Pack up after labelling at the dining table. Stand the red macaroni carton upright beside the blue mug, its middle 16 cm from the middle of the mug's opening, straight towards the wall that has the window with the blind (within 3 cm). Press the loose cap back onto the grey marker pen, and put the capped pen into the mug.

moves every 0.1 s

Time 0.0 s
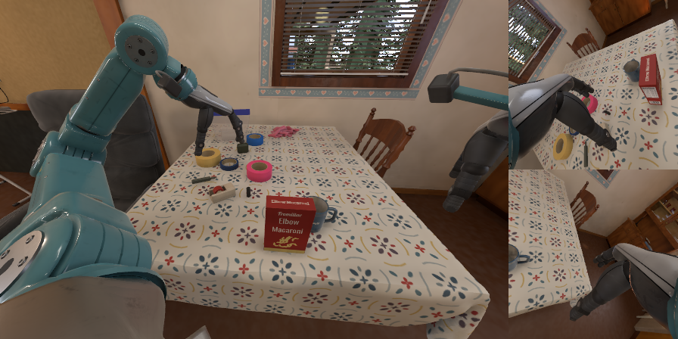C533 R581547302500600500577500564096t515488623i521606624m504606625e590522222 L480549346500600500423500436096t515512623i524395624m506394625e407548326

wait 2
Li501500500
Li502500500m501500500
Lm502500500
Li502500500m502500500
hold
L500500500
hold
Lt500499500m500501500
L504502498500498500500
L510504496500495500500t500498501i500502501m500503500
L519508492500490500500
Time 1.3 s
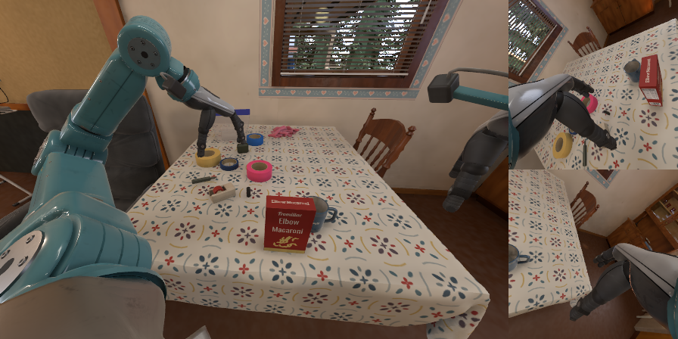C533 R581547302500600500577500564096t515488623i521606624m504606625e590522222 L482549345500600500425500434096t515511623i524395624m506395625e408547326

L527512488500486500500t500497501i500503501m500501500
L533514486500484500500t500496501
L536516484500482500500t500493502i500502501m500502501
L538517484500480500500t500496500i500502500m500503500e540478521
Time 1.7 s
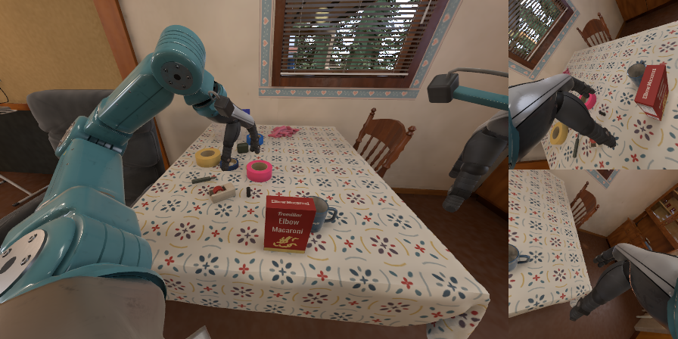C533 R581547302500600500577500564096t515488623i521606624m504606625e590522222 L495555340500600500442500418095t515507625i524398625m506396625e418542334

L539517483500480499500t500497500i500504500m500505500e545471518
L539515483500480499500t500498499i500502499e548467515
L538516483500480499500t500497500i500499499m500505500e552465510
L536516485500481500500t500496500i500502498m500505500e552464504
